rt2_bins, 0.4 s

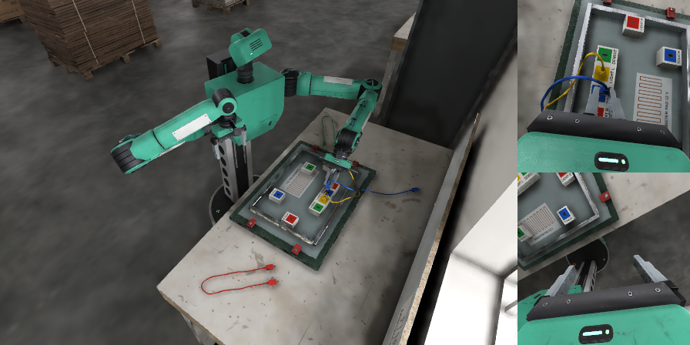R 333 -278 299, 0 0 -100, 0 -100 0, 110. L 577 51 79, 18 -55 -82, -95 -30 -1, 17. Base. Camera 1093 -696 1053, -56 41 -72, 61 79 -3

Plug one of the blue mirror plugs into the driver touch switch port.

0 128 128 128 128 128 128 0 134 132 116 127 130 128 255 128 128 128
